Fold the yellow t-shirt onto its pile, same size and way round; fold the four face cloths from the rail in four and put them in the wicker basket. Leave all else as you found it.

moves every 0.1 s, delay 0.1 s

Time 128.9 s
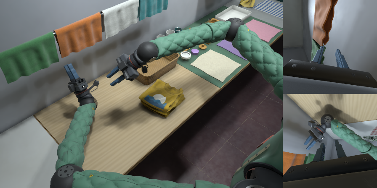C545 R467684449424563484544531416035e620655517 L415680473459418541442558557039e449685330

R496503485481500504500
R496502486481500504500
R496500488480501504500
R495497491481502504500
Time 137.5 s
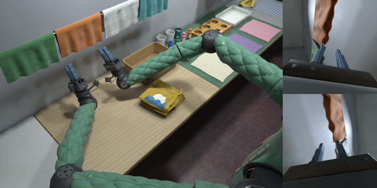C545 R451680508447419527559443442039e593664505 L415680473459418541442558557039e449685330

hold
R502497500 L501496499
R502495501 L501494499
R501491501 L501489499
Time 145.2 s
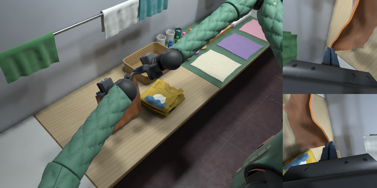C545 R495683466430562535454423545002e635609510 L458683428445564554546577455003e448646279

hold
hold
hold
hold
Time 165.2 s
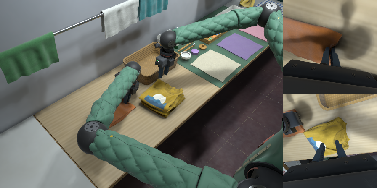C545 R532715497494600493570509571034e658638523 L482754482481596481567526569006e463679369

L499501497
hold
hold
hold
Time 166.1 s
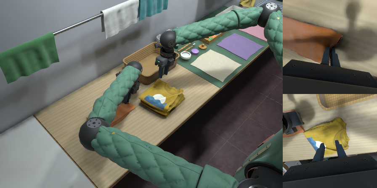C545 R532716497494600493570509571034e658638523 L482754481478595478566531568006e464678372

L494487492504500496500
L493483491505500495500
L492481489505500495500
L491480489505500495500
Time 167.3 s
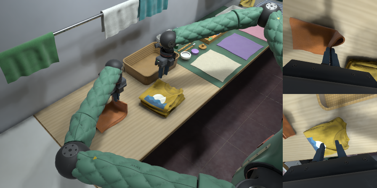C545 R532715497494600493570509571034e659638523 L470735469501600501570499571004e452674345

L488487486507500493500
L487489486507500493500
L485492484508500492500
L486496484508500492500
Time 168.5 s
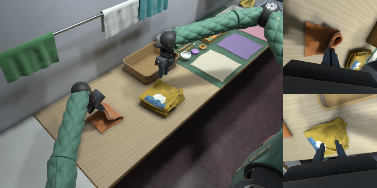C545 R532715497494600493570509571034e659638523 L453737452532589532562455564004e447687309

L489512487507500494500
L489512488507500494500
L489514488506500494500
L490514488506500494500
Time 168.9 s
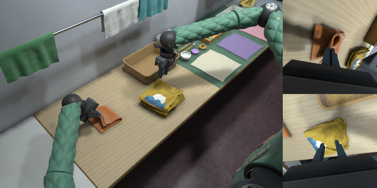C545 R532715497494600493570509571034e659638523 L449742447540582541558443559004e448694300

L491514489506500494500e504514493
L492513490506500495500
L492511492505500495500
L496508494503500497500
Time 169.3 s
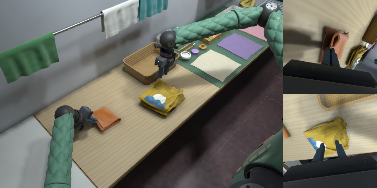C545 R532715497494600493570509571034e659638523 L444749443546576547553435554004e450699294

L498504496502500498500
L500501498
hold
hold
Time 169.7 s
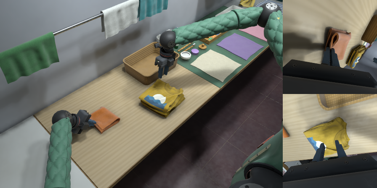C545 R532715497494600493570509571034e659638523 L443751441548573549551432552004e450701292

hold
hold
hold
L502498501
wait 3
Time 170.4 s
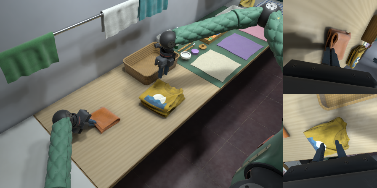C545 R532715497494600493570509571034e659638523 L443751442548573549551432552004e450701293

hold
L500497499
L499496499500499500500
L499497498
L499498498500500500510
hold
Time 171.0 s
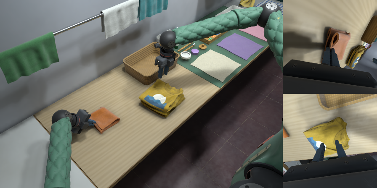C545 R532715497494600493570509571034e659638523 L443750441547573549551432553004e450701292

L500498499
L501498499
L501498499500500500497
hold
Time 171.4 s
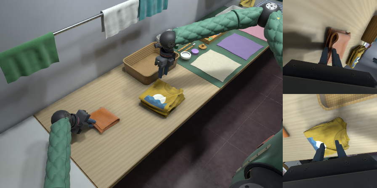C545 R532715497494600493570509571034e659638523 L442750441548573549551432552014e450701292

hold
hold
L501498500500500500505
hold
L500498498
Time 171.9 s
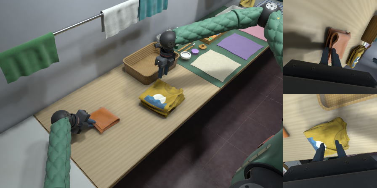C545 R532715497494600493570509571034e659638523 L442750441548573549551432553015e450701292

L496497495
L494497492
R497499498 L495497493
R492499497 L498498496500500501500
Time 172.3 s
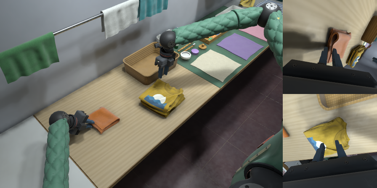C545 R532715497494600493570509571034e659638523 L440750439548573549551432553016e451701291

R482500495500500501500 L498497498499501502500
R474501492499500501503 L497496497498502502503
R467503489499500501500e459504496 L496495495498502502500
R463505487499500502500e457506495 L496494494498502502500
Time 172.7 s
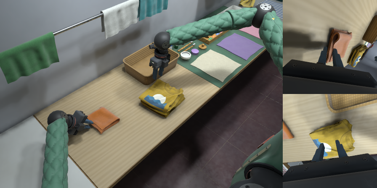C545 R523716494494600492570510571037e651638522 L439749438547575547553434553019e450700291

R461505486e456508494 L495492493498503503500
R461506485499500502500e456509493 L495490494498503503500
R463507485e457510492 L496490493497502503500
R464509484499500502503e458512491 L496490493497502503504
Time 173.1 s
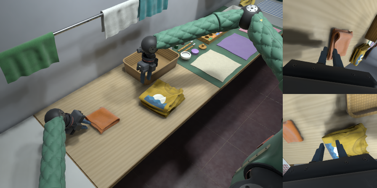C545 R507719489492599491569512571037e635639520 L436747435546578543557437552019e450698290

R464509482e457511489 L495489492497504504500
R465510480499500502500e457513488 L495488491497506504506
R466511479499500502500e457515487 L495486490497508505500
R466512479499500502500e460518487 L495486490497510505507
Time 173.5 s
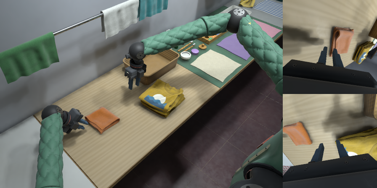C545 R491724481490599490569514571040e620642516 L434743432544582537564443551019e449694290

R467513478499500502500e459517485 L494485490496510506500
R469515478499500502500e459518484 L494484489496510506500
R470516478499500502500e460519483 L494482488497511506500
R470517478499500502503e463522483 L494481488497511506504
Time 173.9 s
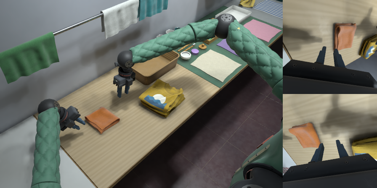C545 R477730472489599488569516571040e606646511 L431737427542587526575450544026e448689292

R472519478499500502500e463522482 L494480489496512507500
R475519480499500502500e468521483 L494479490496513507500
R481518484 L496479491496514508500
R488516489499500501500 L497481492497514509503
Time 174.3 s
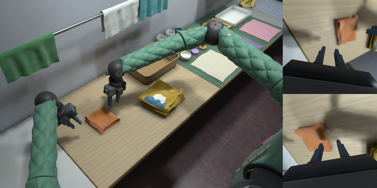C545 R465739463487598487568519570043e593652505 L428730422537592515586460531030e447684293

R493513493 L499482493497514509500
R495513493 L501483493498513509500
R497510495 L502486494498512508500
R499508497 L502488494498511507500e499491507
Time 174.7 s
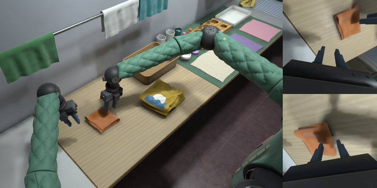C545 R462745460486598486568520570043e589657502 L427723420527596505595472515033e446679294

R500505498 L503491497499508505500
R501502499 L502493498500505504500
L502497499
hold
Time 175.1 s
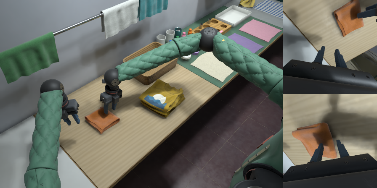C545 R461747459486598486568520570043e587659501 L427721418521598502598479505033e446675294

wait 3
R502498501
hold
R502499501
hold
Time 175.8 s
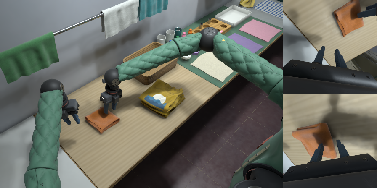C545 R462747460486598486568520570043e588659501 L427720418521598502598479505033e446675294

hold
R502498500
hold
R502499500
R501501500
R501504500500500501500
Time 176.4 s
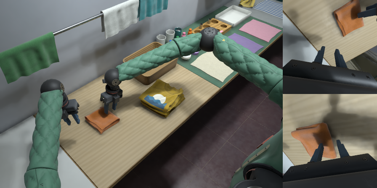C545 R462748460486598486568520570043e588659501 L427720418521598502598479505033e446675294

R501505499
R501505500499500501500
R501504500
R501504500e492510495
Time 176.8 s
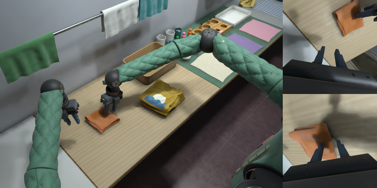C545 R462750460485598485568521570043e588661502 L427721418521598502598479505033e446675294

R501504499e493509495
R501504499500500501500e493510497
R501504499499500501500e494512496
R501503500e494509496
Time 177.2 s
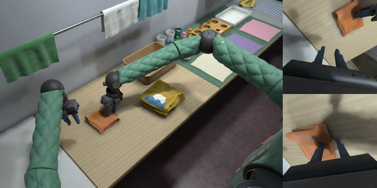C545 R462753460484598485568522570043e588662501 L427721418521598502598479505033e446676294

Re494509496
hold
R501500499500500500495
R500499499499500501500
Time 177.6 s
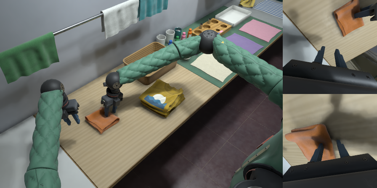C545 R462753460484597484568522570044e588663502 L427721418521598502598479505033e446676294

R500499498498500502492
R500500498498500503500
R500500498497500503495
R500499498497500503500
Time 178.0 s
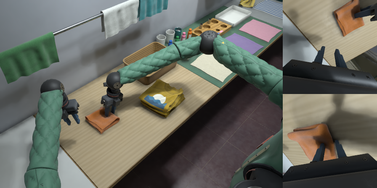C545 R461753459481596481567526569030e589664502 L427721418521598502598479505033e446676294

R500499498497500503494
R499499498496500504500
R499500498495500505495
R499500498495500505500
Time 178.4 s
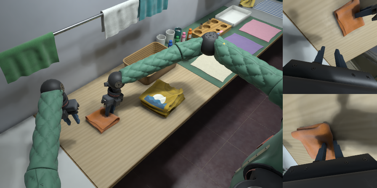C545 R460753458476594476566534568020e591667504 L427720418521598502598479505033e446676294

R500500498495500505495
R499499498495500505500
R499499498496500504494
R499499497
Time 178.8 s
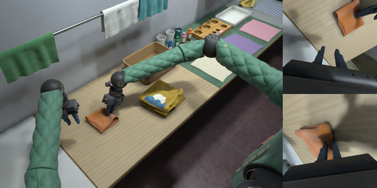C545 R459753457470591470563542565012e595672506 L427720418521598502598479505033e446676294

R500499498499500501494
R501499499500500500494
hold
R502500500500500500500
hold
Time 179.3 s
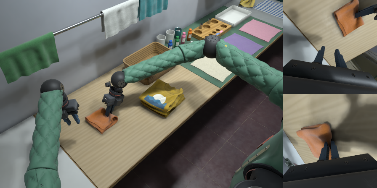C545 R459753457469590469563544565009e595673506 L427720418521598502598479505033e446676294

hold
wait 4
R501498500
R501495500
R501489501499500501500e497500498
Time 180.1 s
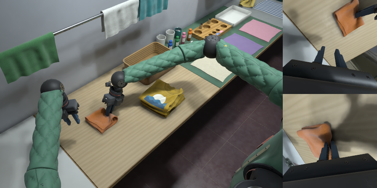C545 R459752457469590469562544565009e596673506 L427721418521598502598479505033e446676294

R501483501
R502478502498500501500
R502476503498500501500
R503476505498501502500
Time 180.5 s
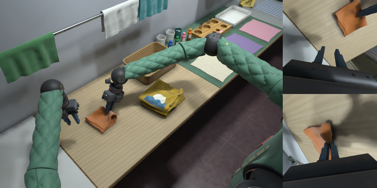C545 R459746458468589467562546564008e597670507 L427720418521598502598479505033e446676294

R503475505498500502500
R504475507498500502500e501498501
R504476509e502498501
R506478510499500501500e502498503
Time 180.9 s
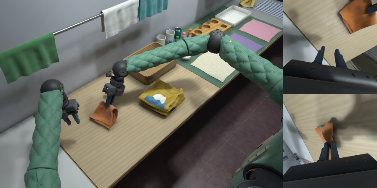C545 R460737460466587465561549562008e600667509 L427720418521598502598479505033e446676294

R507480510498500501500e504501502
R507479512498500502500
R507480513498500502500
R508483512
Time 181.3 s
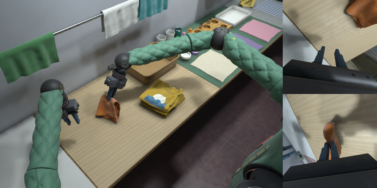C545 R462728465464586463560551561008e605664511 L427720418521598502598479505033e446676294

R507486510499500501500
R505488509
R504493506499500501500
hold
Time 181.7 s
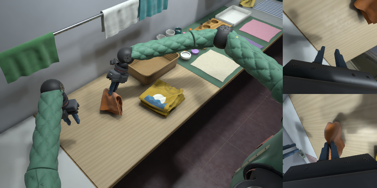C545 R464724469463585462560553561008e609663513 L427720418521598502598479505033e446676294

R502498500
hold
hold
hold
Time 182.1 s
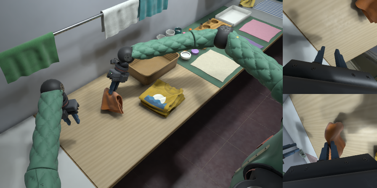C545 R464723469463585462560553560008e609663514 L427721418521598502598479505033e446676294

hold
hold
hold
hold
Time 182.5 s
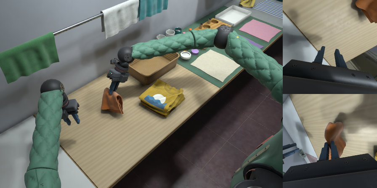C545 R464723469463585462560553560008e609663514 L427720418521598502598479505033e446676294

hold
hold
hold
hold
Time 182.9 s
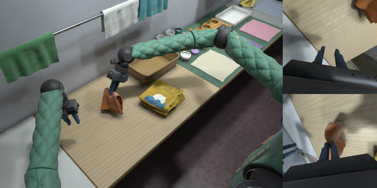C545 R464723469463585462560553560008e609663514 L427720418521598502598479505033e446676294

hold
hold
hold
hold
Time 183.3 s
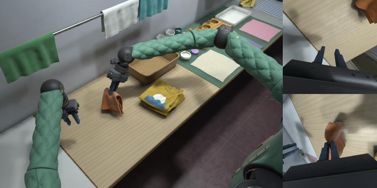C545 R464723469463585462560553560008e609663514 L427720418521598502598479505033e446676294

hold
hold
R502497503
R502495506
R503492512
